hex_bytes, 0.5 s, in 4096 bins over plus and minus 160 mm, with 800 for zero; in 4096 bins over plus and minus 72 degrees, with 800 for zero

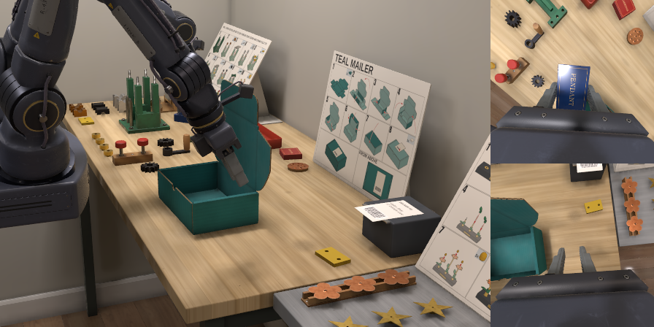R -13 478 1312, 41 90 15, 35 0 -94, 28. L -130 472 1759, 12 97 22, 89 0 -46, 56. Base. Camera 640, 0 33 95, 100 0 0

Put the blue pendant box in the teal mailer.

802801802800800800BED234A9287A744801AF1910800800800
